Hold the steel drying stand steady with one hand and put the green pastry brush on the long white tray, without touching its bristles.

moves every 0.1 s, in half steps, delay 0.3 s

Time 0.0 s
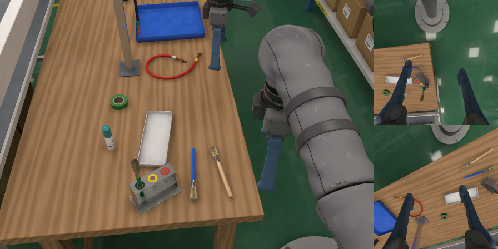C548 R522669473500600500482500402124e593578509 L542651361500600500483500402124e562600281

hold
R494504502495496504500 L494508502504492502500
R482508506490488510500 L485522507508480504500
R467514510484478518500 L470544513516464508500
R453522511477468528500 L456564519524448512500
R441528506474460535500 L447578523530438512500
R432532497472458542500 L441586526534432511500e506628472
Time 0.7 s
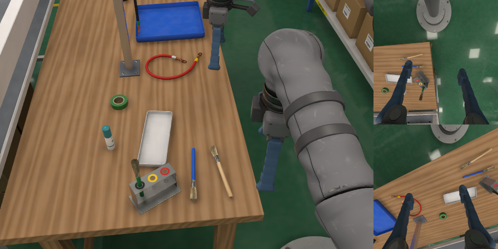C548 R521670473497600497485497401124e594580511 L541652362499600502488502401124e562602281

R426534479473456544500 L440588527537430509500
R419536462476458547500 L440590527541428506500
R416538441479458547500e494630505 L443590527542430505500
R415538424481460548500e484644492 L443590527544430501500
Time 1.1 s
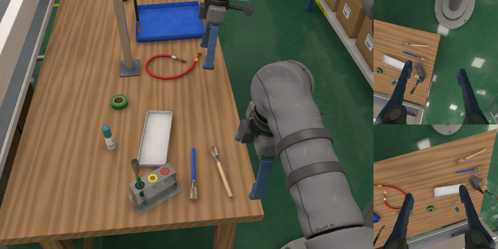C548 R511674474480596479510481402124e601606521 L532665366489598517523520405124e562621276

R419536409482460545500 L445588527546432500500
R423534398484462541460 L444586526548432496460
R431534392486464534460 L446584525549434495460e561646503
R435532388488466527460 L447582526551436491460
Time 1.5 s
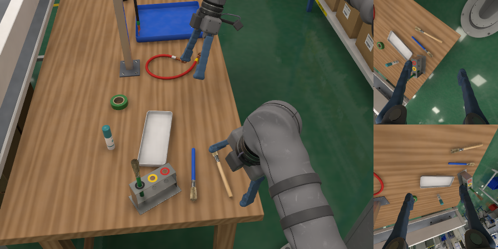C548 R499680464465586462537476410124e599628521 L523679370479592533555539426124e567642274

R441530386492468522500 L447580526553438489460
R446528382492468519460 L450576527556440487460
R450526381494468518480 L450572527556442484460
R452526380492468519500 L454568529558444483460
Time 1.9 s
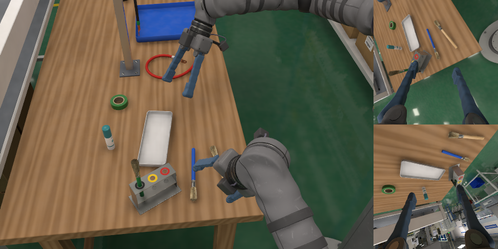C548 R489685448460576449557477421085e591649512 L515691374469583547577551461084e576663276

R455526380493468521500 L457564529560448479460
R458526378492468522500 L458560528561450478460e589606568
R459526380492468522500 L459554529563452476500
R461526378490468523500 L462548530563454474500
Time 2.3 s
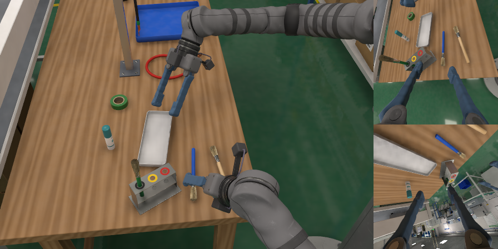C548 R481689430463571439572480433065e580662501 L508702378461570559587548501045e588681282

R462526377490466526500 L465542530565456472500
R464528379488462530500 L468534530565460470500
R469528392487462533500 L472528529562464472500
R476524414486466531500 L478520524552472475500
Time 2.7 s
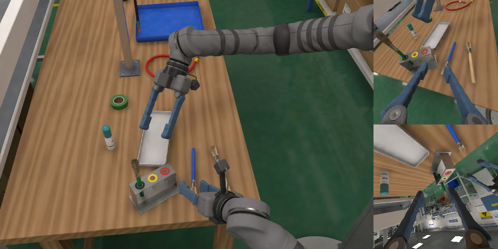C548 R475693411467563430584486448065e572671487 L502710383454555569589530535031e600695293

R486516443491476525500 L485512517538480483500
R493510468494486515500 L492506509523488490500
hold
hold
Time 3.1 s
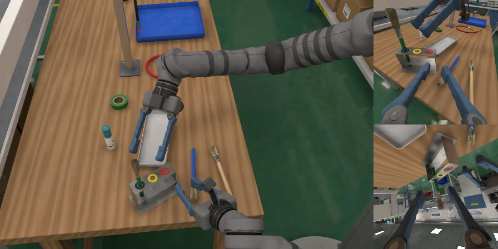C548 R471697397472553420594497465065e568677475 L498713387449541576584504555030e607701304

hold
hold
L498500504
R498504497 L493504513
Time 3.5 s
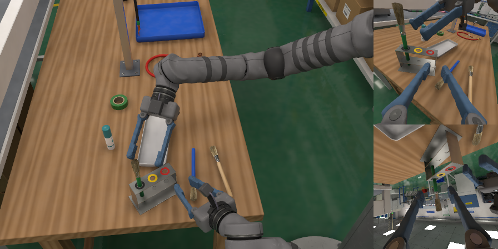C548 R471698395473552419595500468065e567678473 L498714387447538576582500557030e608701305

R494510489 L484512525
R492516481 L477516533
R491520472e495514471 L476520537
R488522469 L474520538
R487524467 L475520540
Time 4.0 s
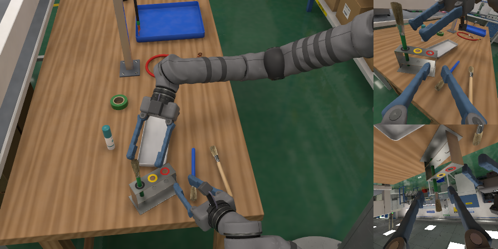C548 R471698395473552419595500468065e567678472 L497714389447538576582500557030e607701307

R489524466501502502500 L476516534e481492538
R489522466 L482514529498500501469
R491518469
R490516475
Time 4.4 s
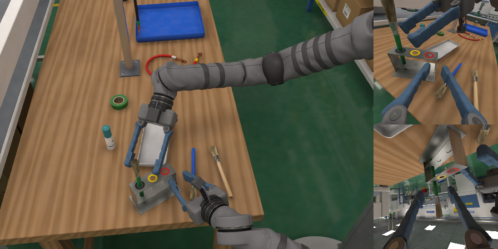C548 R469702389473552419595500468065e565680466 L492718395448538576582500557030e603699313

R495510484500500500500 L497502502
hold
hold
R500502500500500500460
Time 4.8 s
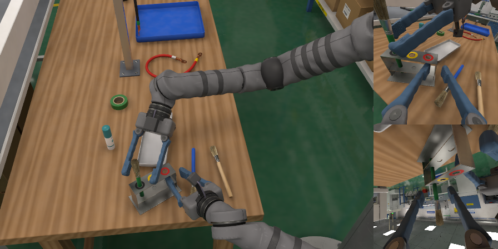C548 R467705385472552419594500467065e565681464 L490719398447538576582500557030e602699315

R500502500500500500460
R500500500500500500460
R500500500
R500500500500500500460
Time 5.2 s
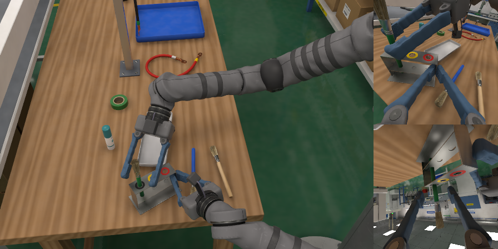C548 R467705384472552419595500467065e564681463 L490719398447538576582500557001e601699316

R500500500500500500472 L500500500500500500500
hold
hold
hold
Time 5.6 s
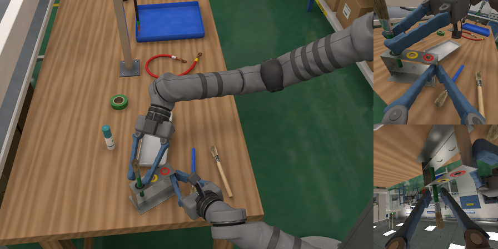C548 R467705384472552419595500467025e564681463 L490719398447538576582500557001e601699316

hold
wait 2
R500482500
R500460500
R500430500
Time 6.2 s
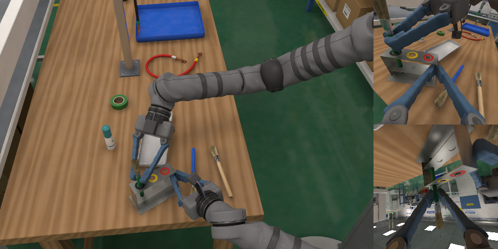C548 R467705384472552419595500467010e564681463 L490719398447538576582500557001e601699316

R500408500
R500394500
R500388503502498499500
R502398516516498498500
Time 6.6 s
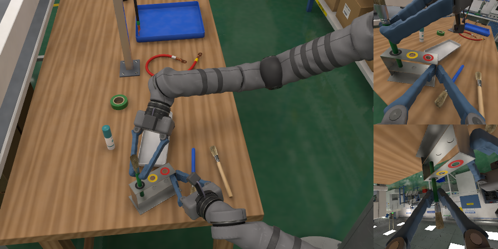C548 R467699384472552419594500467010e564680464 L490719398447538576582500557001e601699316

R503412533532498498500
R506444559552496495500
R507474581568496493500
R510504604577494491500
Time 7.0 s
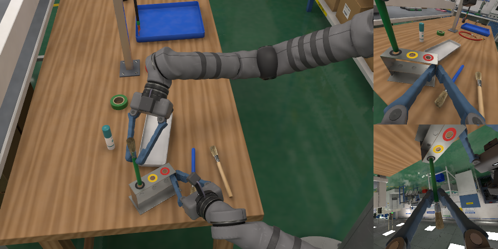C548 R467682386472557422595502468010e558670469 L490719398447538576582500557001e601699316

R511522621583494489500
R510542637584492488500
R512556643585492485500
R512574643583492483500e478460492
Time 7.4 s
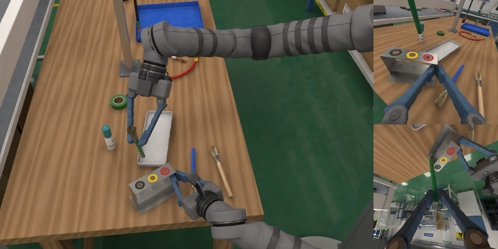C548 R468679397476578443595509472010e553659473 L490719398447538576582500557001e601699316

R514586639582490482500
R513602627578490480500
R511612615578490480500
R510626597576490477500
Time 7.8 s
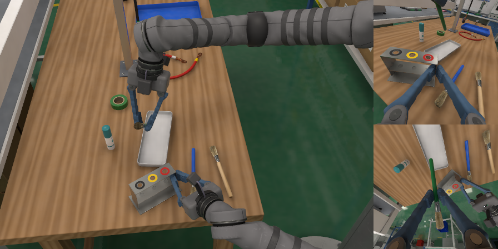C548 R470688418484597480597512480010e548648475 L490719398447538576582500557001e601699316

R509632579574490478500
R507624555564490478500
R506604533552492482500
R505570516534494489500
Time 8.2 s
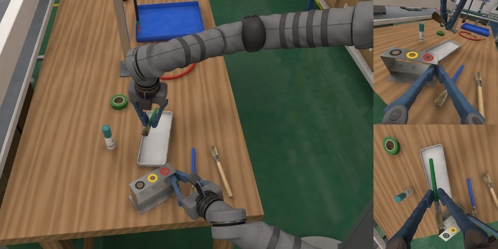C548 R472705435495598519599507489010e546648469 L490719398447538576582500557001e601699316

hold
hold
hold
hold
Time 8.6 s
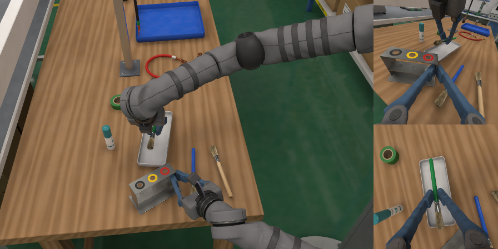C548 R472720441503589545600500494010e542653454 L490719398447538576582500557001e601699316

R500502497500500500500
R500504497
R500514497
R500526497
R502534499
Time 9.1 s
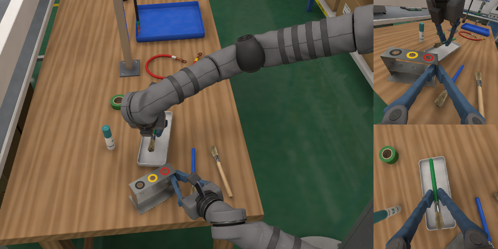C548 R473721441503589546600500495010e542654453 L490719398447538576582500557001e601699316

R500538500
R500534500
R499528498
R500518500
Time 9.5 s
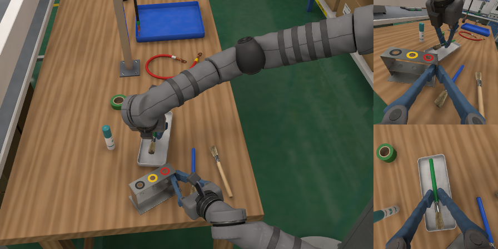C548 R473725441503589546600500494010e543655452 L490719398447538576582500557001e601699316

R500510500500500500524
hold
R500502500
hold
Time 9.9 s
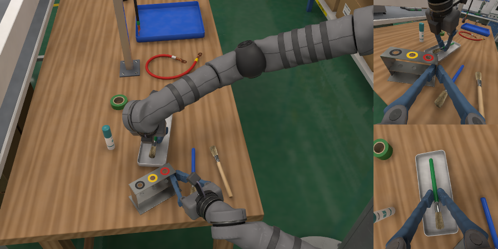C548 R473729441503589546600500495010e543657450 L490719398447538576582500557001e601699316

hold
hold
hold
hold
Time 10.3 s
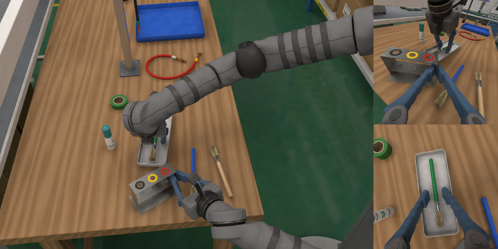C548 R473729441503589546600500495035e543657450 L490719398447538576582500557001e601699316

R500484500 L500500500500500500524
R499464498
R499438496
R500420490 L502498499
R499408486 L509492485
R498404481 L521484468
R497402477 L538474445
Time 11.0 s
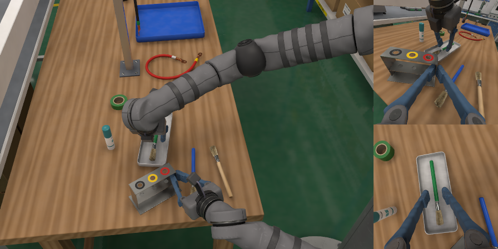C548 R473725441503589546600500494035e543656451 L490719398447538576582500557003e601699316

R498404471500500500531 L550464428
R499416473 L557454417
R499432476e484454492 L558448414500500500530e551514425
R499456486e487464493 L551450425
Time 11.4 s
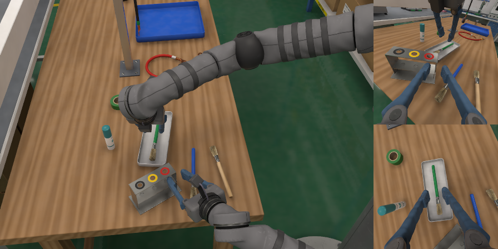C548 R472711438502589546600500495035e541650453 L493717394447538576582500557030e604700312

L543456441
L527470463
L515482480
hold
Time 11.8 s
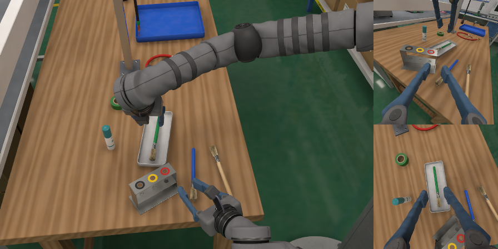C548 R472699434502589546600501495065e538643453 L502709381447538575582500558030e613703299

hold
hold
hold
hold
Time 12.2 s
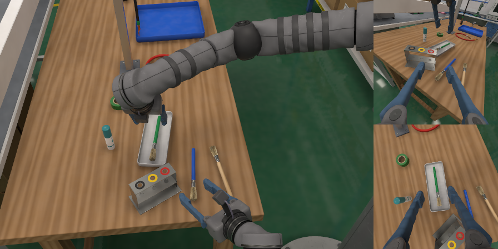C548 R472698434502589546600500495066e538643453 L505706377447538576582500557060e614703297

hold
hold
hold
hold
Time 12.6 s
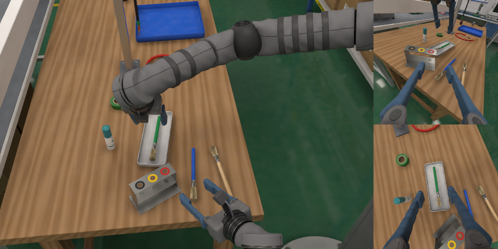C548 R472698434502589546600500495066e538643453 L505706377447538576582500557060e614703297

hold
hold
hold
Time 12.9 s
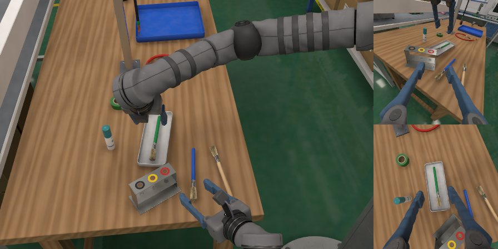C548 R472698434502589546600500495066e538643453 L505706377447538576582500557060e614703297

hold
hold
hold
hold
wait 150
done
